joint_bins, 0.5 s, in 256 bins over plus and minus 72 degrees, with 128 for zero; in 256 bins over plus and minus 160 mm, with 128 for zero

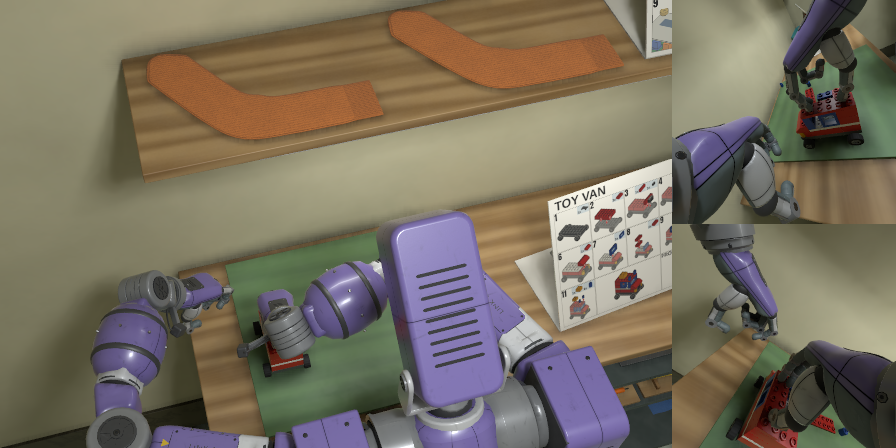R joints 124 -13 -94 93 52 -98 106, 447 202 909, 7 0 -100, 100 -3 7, 41, tips 15 20 124, 24 76 125, 7 75 126, -10 40 67. L joints 124 73 -97 93 117 -58 -49, 516 313 892, 0 0 -100, -50 87 0, 25, tips 16 -19 107, 17 -75 107, 6 -43 74, -10 -40 65. Torso joints 346. Base. Camera -371 313 2361, 57 -16 -81, -28 -96 0

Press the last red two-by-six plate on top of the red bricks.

131 128 132 128 130 125 126 110 128 128 128 128 128 128 128 127 127 128 128 128 128 128 128 128 128 128 128 67 128 128 128 128 128 128 128 128 128 128 128 128 128 128 128 128
